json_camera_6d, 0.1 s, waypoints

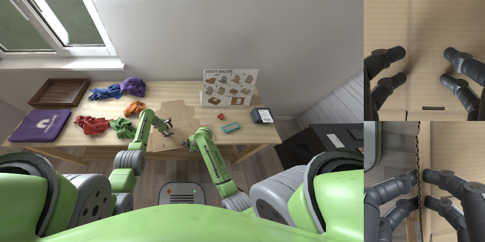R 62 166 819, -17 36 92, -16 -93 33, 0, tips 18 -8 144, 18 4 142, -18 5 142, -18 -7 143. L -90 73 913, 46 41 79, 16 84 -52, 44, tips 19 30 146, 18 -30 146, -18 -31 147, -18 29 147. Base. Head 0 58. Camera 1638, 0 -53 -85
{"right": {"position": [0.062, 0.166, 0.819], "rotation": [-0.972, 0.094, -0.214, -0.163, -0.928, 0.334], "gripper": 0.000, "thumb": [0.018, -0.008, 0.144], "index": [0.018, 0.004, 0.142], "middle": [-0.018, 0.005, 0.142], "ring": [-0.018, -0.007, 0.143]}, "left": {"position": [-0.090, 0.073, 0.913], "rotation": [0.874, -0.369, -0.315, 0.165, 0.836, -0.523], "gripper": 0.044, "thumb": [0.019, 0.030, 0.146], "index": [0.018, -0.030, 0.146], "middle": [-0.018, -0.031, 0.147], "ring": [-0.018, 0.029, 0.147]}, "base": [0.000, 0.000, 0.000], "head": [-0.008, 1.012]}

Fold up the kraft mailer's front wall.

{"right": {"position": [0.057, 0.145, 0.834], "rotation": [-0.982, 0.039, -0.185, -0.140, -0.807, 0.573], "gripper": 0.000, "thumb": [0.018, 0.018, 0.127], "index": [0.018, -0.029, 0.117], "middle": [-0.018, -0.028, 0.117], "ring": [-0.018, 0.029, 0.118]}, "left": {"position": [-0.089, 0.082, 0.923], "rotation": [0.876, -0.360, -0.320, 0.151, 0.836, -0.527], "gripper": 0.043, "thumb": [0.019, 0.030, 0.146], "index": [0.018, -0.029, 0.146], "middle": [-0.018, -0.033, 0.148], "ring": [-0.018, 0.027, 0.148]}, "base": [0.000, 0.000, 0.000], "head": [-0.008, 1.012]}
